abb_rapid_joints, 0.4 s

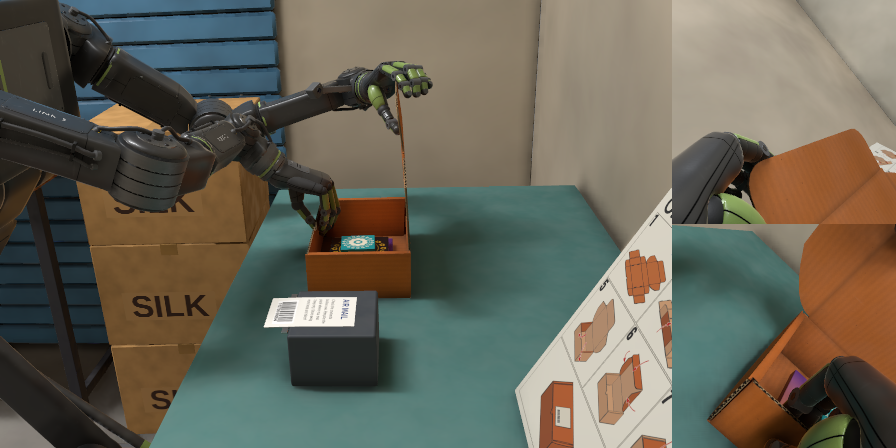R joints 66 -7 -93 76 21 -76 83, 498 164 827, 15 2 -99, 97 17 15, 0, tips 16 40 123, 22 52 126, 4 51 124, -13 48 122, -27 49 109. L joints 47 18 2 57 104 -71 -73, 649 178 1031, 40 -78 -48, -28 40 -87, 63, tips 16 -8 125, 20 -86 125, 4 -86 125, -12 -87 121, -27 -88 109. Torso joints 412. Base. Camera 667 -978 1297, -11 92 -38, 99 10 -5
T_ROB_R: MoveAbsJ [65.6,-6.9,-92.8,76.3,20.6,-75.7,82.9], vmax, fine, tool0;
T_ROB_R: g_MoveTo 0.0;
T_ROB_R: Set_thumb [16.3,39.7,123.0];
T_ROB_R: Set_index [22.3,51.9,125.7];
T_ROB_R: Set_middle [3.9,50.8,123.8];
T_ROB_R: Set_ring [-12.7,48.3,121.8];
T_ROB_R: Set_little [-27.1,49.4,109.3];
T_ROB_L: MoveAbsJ [46.5,17.7,2.0,57.4,104.2,-70.6,-73.0], vmax, fine, tool0;
T_ROB_L: g_MoveTo 62.9;
T_ROB_L: Set_thumb [16.2,-8.0,124.6];
T_ROB_L: Set_index [20.5,-86.0,125.4];
T_ROB_L: Set_middle [4.0,-85.9,125.2];
T_ROB_L: Set_ring [-12.2,-86.6,121.4];
T_ROB_L: Set_little [-27.0,-87.8,109.2];
Set_torso [411.8];
Set_base [0.0,0.0,0.0];

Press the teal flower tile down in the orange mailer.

T_ROB_R: MoveAbsJ [65.2,-7.2,-93.1,75.3,20.6,-75.0,82.9], vmax, fine, tool0;
T_ROB_R: g_MoveTo 0.1;
T_ROB_R: Set_thumb [18.1,65.4,110.5];
T_ROB_R: Set_index [19.0,33.4,116.3];
T_ROB_R: Set_middle [5.0,45.9,120.6];
T_ROB_R: Set_ring [-11.6,43.3,119.4];
T_ROB_R: Set_little [-27.1,49.2,109.3];
T_ROB_L: MoveAbsJ [42.2,14.0,9.1,57.1,110.8,-77.8,-100.0], vmax, fine, tool0;
T_ROB_L: g_MoveTo 62.4;
T_ROB_L: Set_thumb [15.1,-7.9,124.6];
T_ROB_L: Set_index [20.6,-85.2,125.5];
T_ROB_L: Set_middle [4.0,-85.7,125.1];
T_ROB_L: Set_ring [-12.2,-82.6,121.4];
T_ROB_L: Set_little [-27.0,-84.8,109.2];
Set_base [0.0,0.1,0.0];
